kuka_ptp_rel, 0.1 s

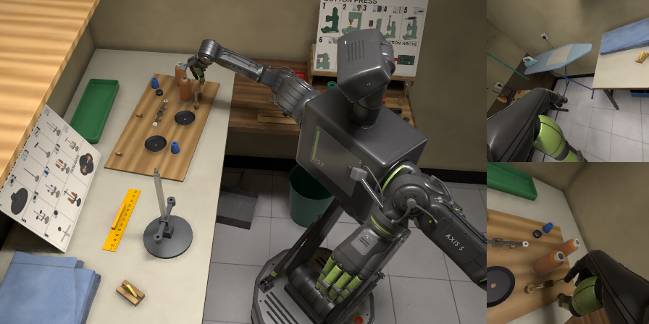R joints -45 39 78 97 27 -88 37, 42 -750 149, -14 2 -99, -3 -100 -2, 11, tips 15 28 125, 15 65 125, 7 44 74, -10 40 66, -22 39 60. L joints 124 70 -74 129 98 -100 60, 340 256 448, 0 -1 -100, -100 0 0, 96, tips 15 12 123, 21 -106 124, 4 -106 125, -13 -107 122, -28 -104 102. Torso joints 467. Base. Camera 793 489 1311, -41 -52 -75, -80 60 2

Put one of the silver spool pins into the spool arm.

R: PTP_REL {A1 -0.23, A2 0.36, A3 0.35, A4 -1.98, A5 -0.88, A6 1.13, A7 -0.41}
R: GRIP(10.8)
